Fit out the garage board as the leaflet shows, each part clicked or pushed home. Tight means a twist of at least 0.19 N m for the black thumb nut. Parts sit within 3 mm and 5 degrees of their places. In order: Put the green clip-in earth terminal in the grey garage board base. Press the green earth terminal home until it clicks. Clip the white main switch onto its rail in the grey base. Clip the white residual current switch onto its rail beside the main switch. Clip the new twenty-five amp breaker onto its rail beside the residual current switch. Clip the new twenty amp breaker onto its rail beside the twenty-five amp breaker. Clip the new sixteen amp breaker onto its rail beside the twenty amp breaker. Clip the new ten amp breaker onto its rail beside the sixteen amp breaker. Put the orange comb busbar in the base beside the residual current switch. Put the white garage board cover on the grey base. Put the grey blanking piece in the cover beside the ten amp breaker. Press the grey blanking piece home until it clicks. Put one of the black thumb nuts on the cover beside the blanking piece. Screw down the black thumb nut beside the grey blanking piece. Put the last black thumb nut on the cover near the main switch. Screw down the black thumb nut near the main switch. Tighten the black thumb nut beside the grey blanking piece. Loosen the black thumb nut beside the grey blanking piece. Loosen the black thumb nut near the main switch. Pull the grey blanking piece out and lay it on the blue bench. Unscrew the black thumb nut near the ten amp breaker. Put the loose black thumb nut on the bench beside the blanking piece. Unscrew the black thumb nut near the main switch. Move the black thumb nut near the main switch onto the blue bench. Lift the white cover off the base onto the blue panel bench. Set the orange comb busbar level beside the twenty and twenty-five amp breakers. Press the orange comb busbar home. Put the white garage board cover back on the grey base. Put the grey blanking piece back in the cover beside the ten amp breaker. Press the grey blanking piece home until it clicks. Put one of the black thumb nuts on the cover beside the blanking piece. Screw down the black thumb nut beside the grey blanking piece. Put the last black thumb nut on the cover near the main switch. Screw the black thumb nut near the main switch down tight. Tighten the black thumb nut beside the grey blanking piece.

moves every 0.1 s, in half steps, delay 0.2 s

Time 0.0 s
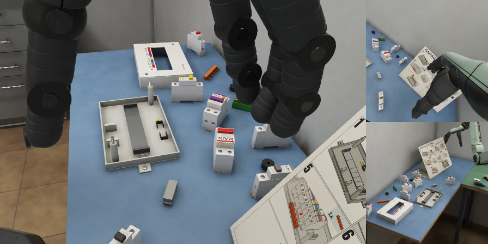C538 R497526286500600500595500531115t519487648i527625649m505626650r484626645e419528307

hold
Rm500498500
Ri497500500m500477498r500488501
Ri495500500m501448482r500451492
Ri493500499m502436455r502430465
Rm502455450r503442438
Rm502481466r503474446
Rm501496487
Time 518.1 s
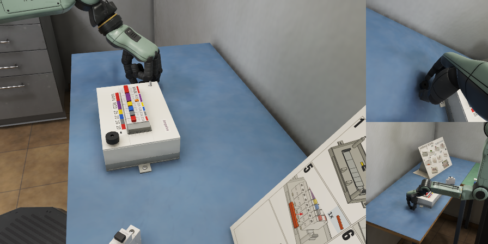C538 R475607432500600500597500476018t519530649i520581650m508553589r486549580e369542393

R500500500t500504500i500494500
Rt500504500i501494500
Rt500502500i501496499
Rt500507498i501492497m500500498r500500498
Rt501512497i502488496m500500496r500500496
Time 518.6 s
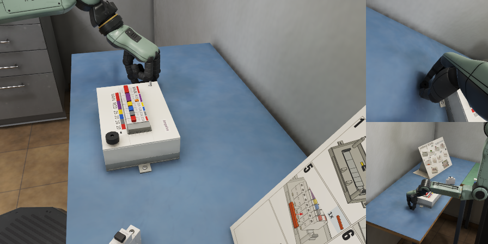C538 R475607432500600499597500476011t519534649i521575651m508553589r486549580e370542393

Rt501513496
R500496500t502514496i502488496m500500496r500500497
R500486497500498500500m500500496r500500497
R506466485500490500500t502513497m500500496r500500497
R511448470502480499500m500500496r500501497
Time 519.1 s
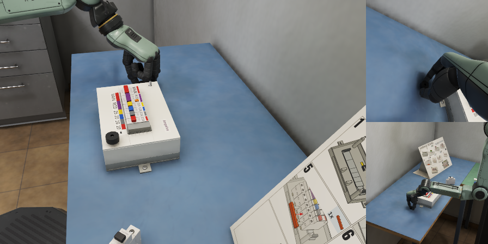C538 R475606432499600499597500476009t519535648i522574650m508553584r486549575e369542393

R515442456502470499500m500500496r500501497
R517444449500464500500
R518448446500464500500m500500497r500501497
R519454445500464500500
R519460448500464500500m500501498r500501498
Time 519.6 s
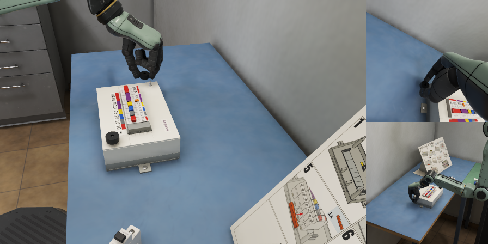C538 R478592421500600500600500501009t519535648i521573650m508553578r486550571e366542392

R515480459499470498500
R510500471497480500500
R506504485498490501500
R502502496
hold
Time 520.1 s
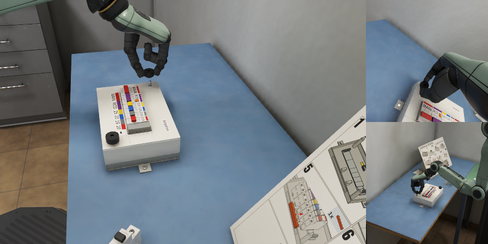C538 R482586410500600500596500527010t519535648i521573650m508554576r486551568e370542393

hold
R500506500
R500514500
R502514499
R504510499
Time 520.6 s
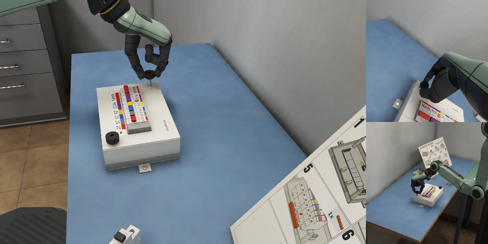C538 R482587410500600500596500527010t519535648i521573650m508554576r486551568e370542393

R503510500
R500510500
hold
hold
hold
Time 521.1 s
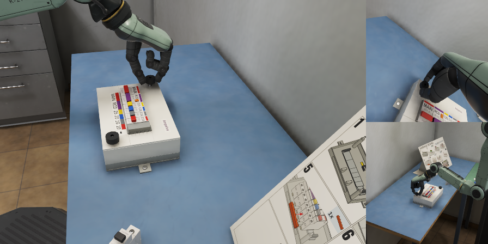C538 R483590410500600500596500527010t519535648i521573650m508554576r486551568e370542393

R500504500
R500508500500504500500
R500506500500522500500
R499504498500542500500
R499504498500552500500
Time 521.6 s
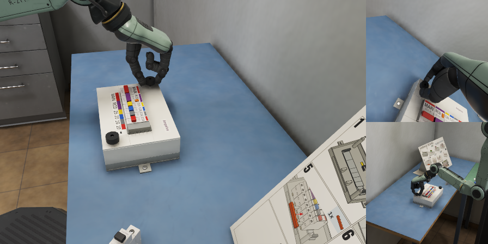C538 R483591410500600500597500524010t520534648i522573650m508554576r486551568e369542393

R499504498500554500500
R499504498500554500500t503513497i501489497r500501499
R499504498500556500500
R499504498498558501500
R500504500498560501500
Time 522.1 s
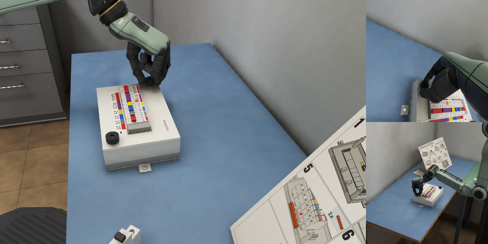C538 R482591410500600501597500476010t519534648i521573650m508554576r486552568e369542393

R500502500497542500500
hold
R502504499500504500500
hold
hold
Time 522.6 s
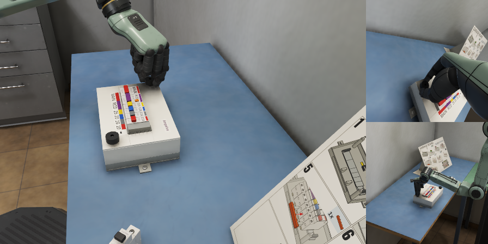C538 R482591409500600500583500444010t519534648i521573650m508554576r486552567e374542394

R498502504t503512497i502490497
R494502508t501505499i500496499
R488502510t500499500i500499500
R482502513i500499499
R475504505t500497500
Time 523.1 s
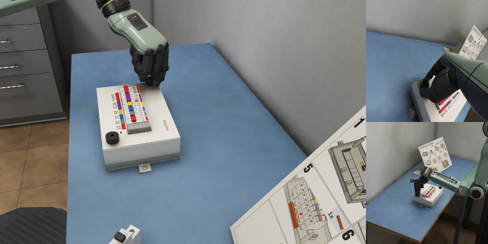C538 R482591410501600500582499443010t519536648i521576651m508554576r486552567e373542394

R469504494t500497500i501495498
R467504491t500496500
R471504496t500494500i501495498m500499503r500499502
R477502506t500493500i500499498m500499507r500497507
R483500514m500500507r500497508
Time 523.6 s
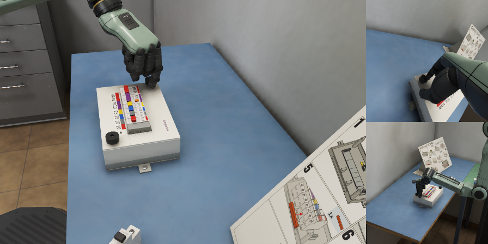C538 R476591409501600500582499443018t519531648i520583651m508554576r486552567e367542392

R489500517t500499500i500501499m500500503r500498508
R495500522i500498500m500500503r500499505
R503500529r500500504
R513500534m500500503
R522500536i501494500m500500503
